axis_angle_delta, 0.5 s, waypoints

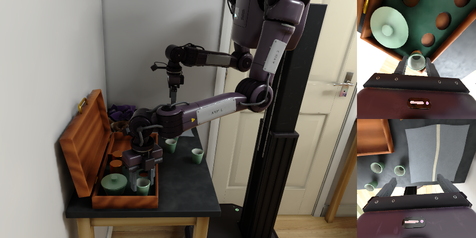R 357 -115 167, 0 0 -100, 0 -100 0, 110. L 475 356 66, 0 0 -100, -87 -50 0, 47. Base. Camera 454 1040 600, -10 -90 -41, -99 8 6

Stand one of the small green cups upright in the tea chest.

right position: 0.0 0.0 0.0; rotation: 0.61 -0.79 0.05 0.1
left position: 0.0 0.0 -1.1; gripper: 4.2
base: 0.0 0.0 0.0
